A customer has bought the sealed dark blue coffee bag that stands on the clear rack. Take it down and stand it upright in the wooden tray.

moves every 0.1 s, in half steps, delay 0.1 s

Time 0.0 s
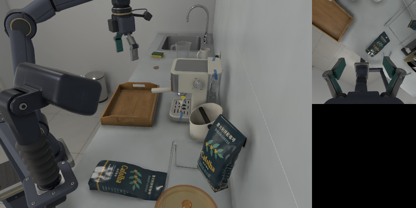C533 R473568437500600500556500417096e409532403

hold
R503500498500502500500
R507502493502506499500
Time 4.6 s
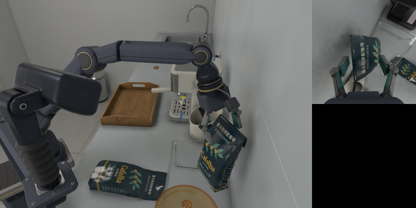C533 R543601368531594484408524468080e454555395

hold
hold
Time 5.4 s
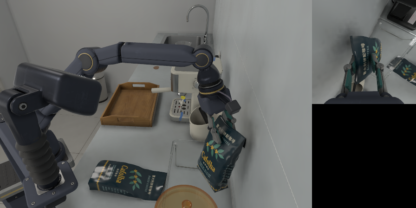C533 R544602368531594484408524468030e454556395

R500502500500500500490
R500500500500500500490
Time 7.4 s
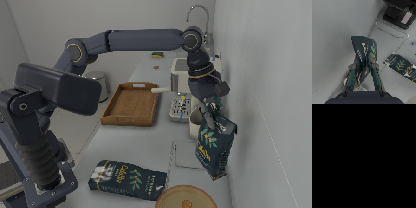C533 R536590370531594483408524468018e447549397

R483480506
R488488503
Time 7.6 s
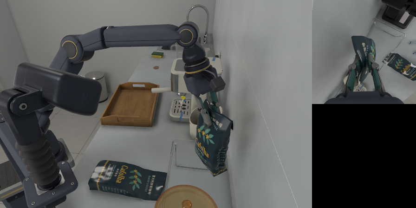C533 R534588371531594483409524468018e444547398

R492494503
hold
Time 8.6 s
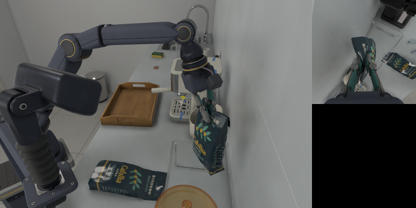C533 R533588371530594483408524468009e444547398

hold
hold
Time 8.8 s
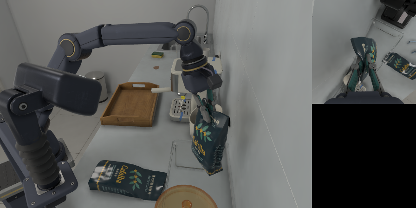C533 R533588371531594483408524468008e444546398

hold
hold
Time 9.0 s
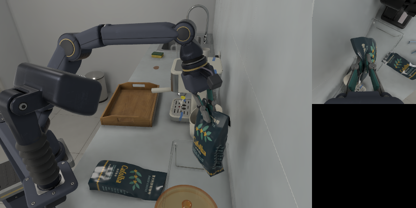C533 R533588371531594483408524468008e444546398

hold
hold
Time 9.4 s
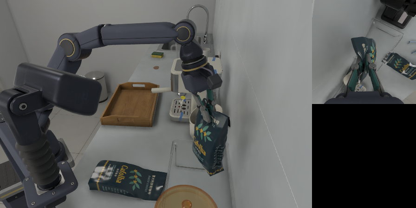C533 R533588371531594483408524468007e444546398

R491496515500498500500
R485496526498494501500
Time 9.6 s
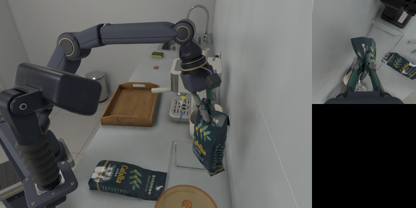C533 R532588373531594483409524467007e442545399

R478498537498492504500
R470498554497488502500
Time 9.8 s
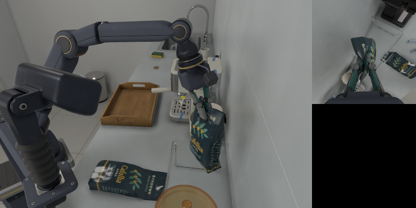C533 R530588375531594483409523465007e441545399

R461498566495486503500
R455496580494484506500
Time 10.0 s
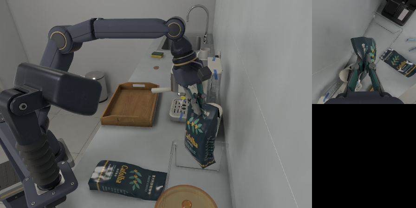C533 R525588384530594483411521459007e434541403

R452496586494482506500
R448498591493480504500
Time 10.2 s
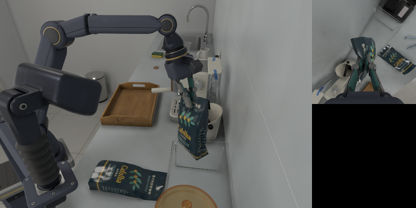C533 R520588394530594483414518452007e429538405

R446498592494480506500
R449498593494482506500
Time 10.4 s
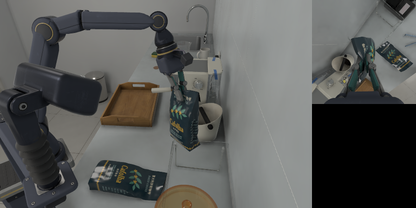C533 R514588404529594483418515445007e423536407

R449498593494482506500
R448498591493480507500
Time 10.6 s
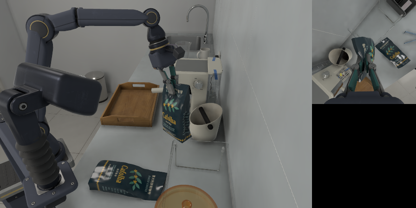C533 R509588414529594482422512439007e419535408

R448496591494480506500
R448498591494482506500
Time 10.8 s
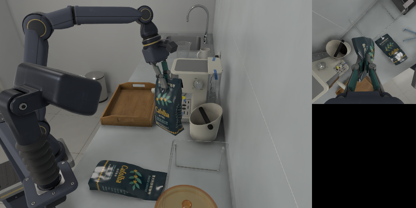C533 R503588424528594482427509433007e416534410

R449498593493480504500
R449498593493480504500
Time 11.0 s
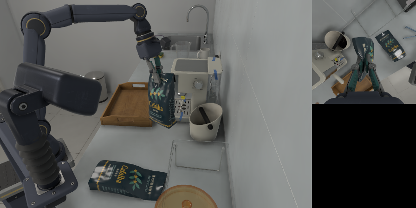C533 R497588435528594481432506427007e415534411

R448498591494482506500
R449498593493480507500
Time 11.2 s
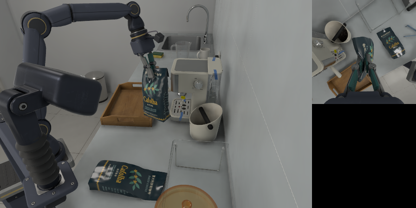C533 R491588445528594481437503422007e414535414

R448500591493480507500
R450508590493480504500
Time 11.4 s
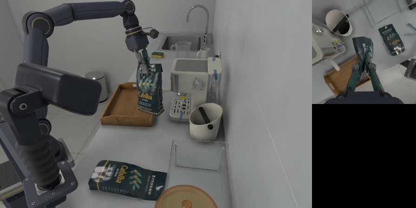C533 R486588455527594480443499418007e414536418

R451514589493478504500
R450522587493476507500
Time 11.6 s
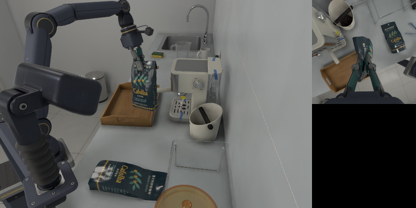C533 R480590465527594480451495413007e414537422

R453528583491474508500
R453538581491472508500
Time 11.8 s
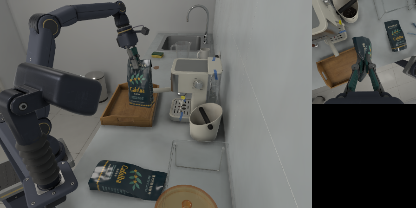C533 R476592473527594479457492410006e414538425

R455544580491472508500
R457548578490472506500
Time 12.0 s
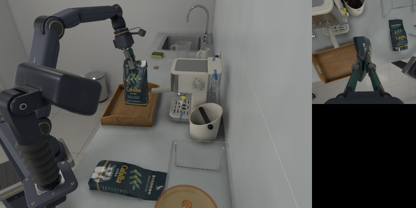C533 R471597481526594478467487406006e415541430

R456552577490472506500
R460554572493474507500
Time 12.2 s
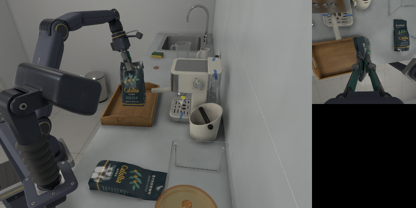C533 R466603490526594477478483404006e415545436

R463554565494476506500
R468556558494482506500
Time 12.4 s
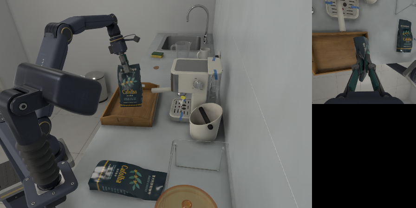C533 R461611500526594477490479403006e416551445

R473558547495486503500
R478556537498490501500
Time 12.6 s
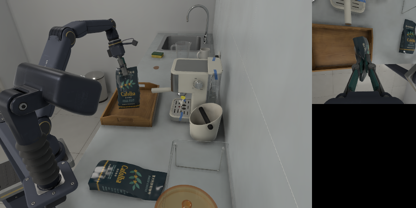C533 R458618505525594476496476403005e416556450

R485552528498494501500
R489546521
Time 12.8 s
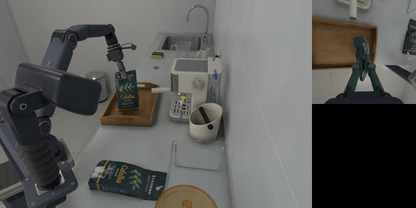C533 R456624509526594476499476403005e416559453

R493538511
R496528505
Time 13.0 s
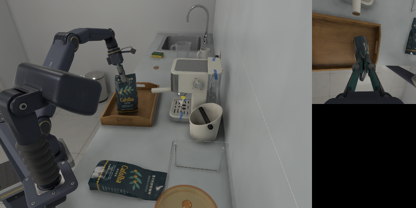C533 R455627510526594476499475403005e416560454

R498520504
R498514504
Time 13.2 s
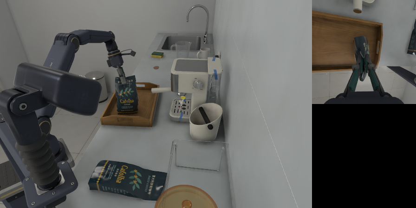C533 R455630510526594476499476403004e416561455

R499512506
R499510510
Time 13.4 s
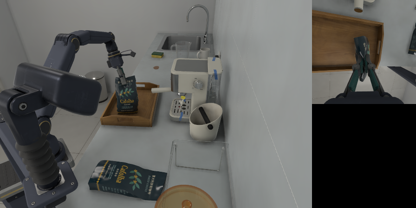C533 R455631511526594476499476403004e416562456

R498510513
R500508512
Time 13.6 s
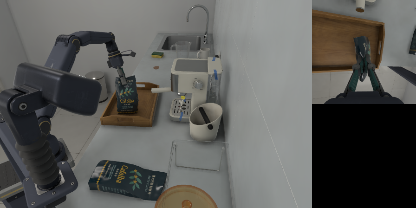C533 R455631513526594476499476403003e416564457

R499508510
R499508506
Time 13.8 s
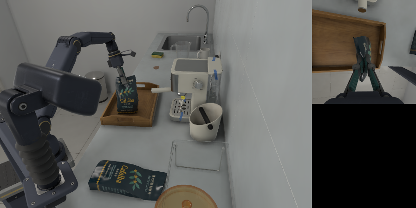C533 R455632514526594476499476403003e416565458

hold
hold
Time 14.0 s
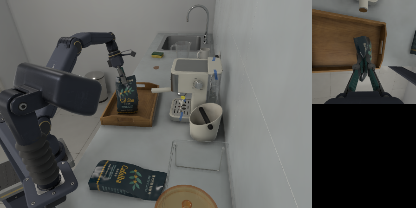C533 R455632515526594476499476403003e416566459

hold
R501508497501500502540
R501508497501500502540
R499508498498500501540
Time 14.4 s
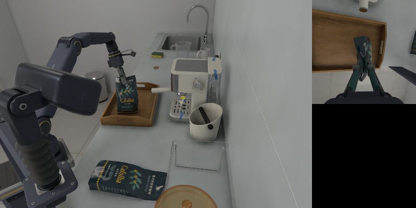C533 R455632514526594477499476403003e416565458

R499508498498500501540
R499508498500500500540
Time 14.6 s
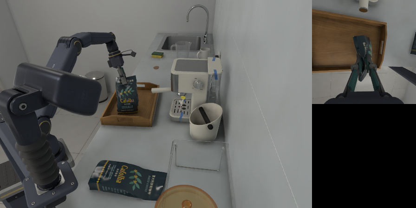C533 R455632515526594477499476403016e416565458

R499508498500500500539
hold
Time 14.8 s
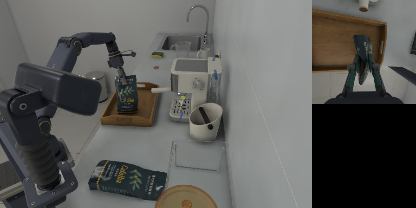C533 R455633514526594477499476403030e416565458

R500500500
hold
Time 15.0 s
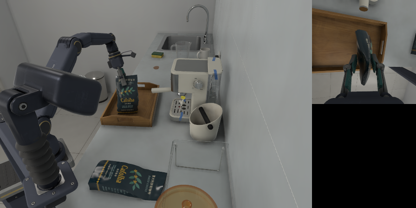C533 R455633514526594477499476403043e416565458

hold
hold
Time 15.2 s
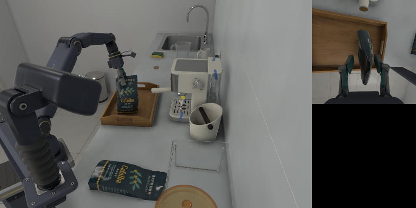C533 R455633514526594477499476403058e416565458

hold
R500498500500500500534
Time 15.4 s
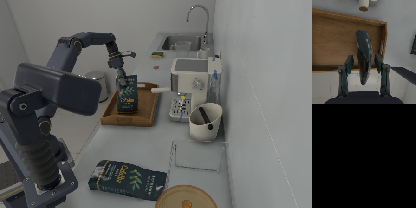C533 R455633514526594477499476403058e416565458

R498494501
R497486502500500500538
